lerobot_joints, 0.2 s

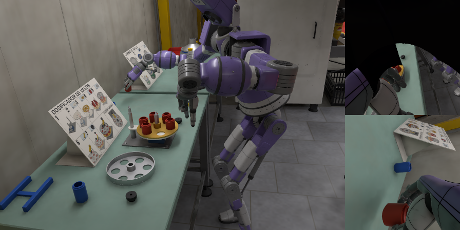R joints 44 52 -2 75 80 -53 -95, 585 -482 100, 58 -33 -74, 48 88 -1, 39, tips 15 19 124, 24 73 125, 6 73 125, -10 40 59. L joints 117 96 -82 98 128 -96 -82, 330 419 262, 0 0 -100, 0 100 0, 51, tips 15 -14 125, 24 -80 125, 6 -80 126, -10 -40 66. Torso joints 441. Base. Camera 476 1312 713, -8 -90 -43, -99 13 -8
{"right_j1.pos": 44.0, "right_j2.pos": 52.1, "right_j3.pos": -1.7, "right_j4.pos": 74.9, "right_j5.pos": 80.1, "right_j6.pos": -53.2, "right_j7.pos": -95.2, "right_grip.pos": 41, "right_thumb_x.pos": 15.1, "right_thumb_y.pos": 19.0, "right_thumb_z.pos": 124.4, "right_index_x.pos": 24.0, "right_index_y.pos": 73.2, "right_index_z.pos": 125.5, "right_middle_x.pos": 6.0, "right_middle_y.pos": 72.7, "right_middle_z.pos": 124.9, "right_ring_x.pos": -9.8, "right_ring_y.pos": 40.4, "right_ring_z.pos": 59.5, "left_j1.pos": 116.7, "left_j2.pos": 95.6, "left_j3.pos": -82.3, "left_j4.pos": 97.8, "left_j5.pos": 128.4, "left_j6.pos": -96.2, "left_j7.pos": -82.5, "left_grip.pos": 53, "left_thumb_x.pos": 15.1, "left_thumb_y.pos": -13.7, "left_thumb_z.pos": 124.6, "left_index_x.pos": 24.0, "left_index_y.pos": -79.9, "left_index_z.pos": 125.5, "left_middle_x.pos": 6.1, "left_middle_y.pos": -80.1, "left_middle_z.pos": 125.6, "left_ring_x.pos": -10.2, "left_ring_y.pos": -40.3, "left_ring_z.pos": 65.8, "t1.pos": 440.5, "forward.pos": 0.0, "left.pos": 0.0, "turn_left.pos": 0.0}

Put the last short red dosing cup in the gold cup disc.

{"right_j1.pos": 38.5, "right_j2.pos": 53.5, "right_j3.pos": -1.6, "right_j4.pos": 88.1, "right_j5.pos": 77.3, "right_j6.pos": -52.7, "right_j7.pos": -86.0, "right_grip.pos": 25, "right_thumb_x.pos": 15.8, "right_thumb_y.pos": 30.6, "right_thumb_z.pos": 122.6, "right_index_x.pos": 23.4, "right_index_y.pos": 66.6, "right_index_z.pos": 124.4, "right_middle_x.pos": 5.7, "right_middle_y.pos": 67.8, "right_middle_z.pos": 123.7, "right_ring_x.pos": -9.8, "right_ring_y.pos": 40.4, "right_ring_z.pos": 58.5, "left_j1.pos": 116.8, "left_j2.pos": 95.6, "left_j3.pos": -82.2, "left_j4.pos": 97.8, "left_j5.pos": 128.4, "left_j6.pos": -96.2, "left_j7.pos": -82.4, "left_grip.pos": 54, "left_thumb_x.pos": 15.1, "left_thumb_y.pos": -13.3, "left_thumb_z.pos": 124.6, "left_index_x.pos": 24.0, "left_index_y.pos": -80.1, "left_index_z.pos": 125.5, "left_middle_x.pos": 6.1, "left_middle_y.pos": -80.1, "left_middle_z.pos": 125.6, "left_ring_x.pos": -10.2, "left_ring_y.pos": -40.3, "left_ring_z.pos": 65.9, "t1.pos": 440.2, "forward.pos": 0.0, "left.pos": -0.1, "turn_left.pos": 0.0}
